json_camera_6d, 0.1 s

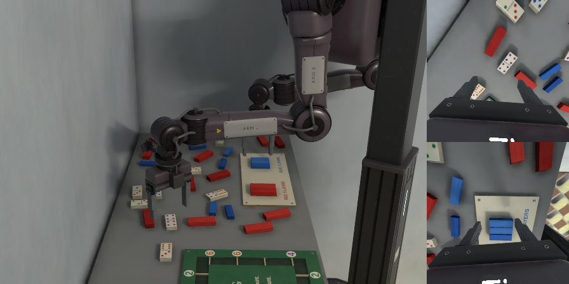R 145 31 1808, -1 91 41, 100 -3 8, 75. L -112 168 1417, 0 91 41, 78 -26 58, 90. Base. Camera 813, 0 -91 -41
{"right": {"position": [0.145, 0.031, 1.808], "rotation": [-0.085, -0.413, 0.907, 0.996, -0.029, 0.080], "gripper": 0.075}, "left": {"position": [-0.112, 0.168, 1.417], "rotation": [-0.630, -0.321, 0.707, 0.776, -0.257, 0.575], "gripper": 0.090}, "base": [0.000, 0.000, 0.000]}

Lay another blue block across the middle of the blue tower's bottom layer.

{"right": {"position": [0.123, 0.021, 1.821], "rotation": [-0.336, -0.391, 0.857, 0.942, -0.134, 0.308], "gripper": 0.075}, "left": {"position": [-0.112, 0.169, 1.417], "rotation": [-0.630, -0.321, 0.707, 0.776, -0.257, 0.575], "gripper": 0.090}, "base": [0.000, 0.000, 0.000]}
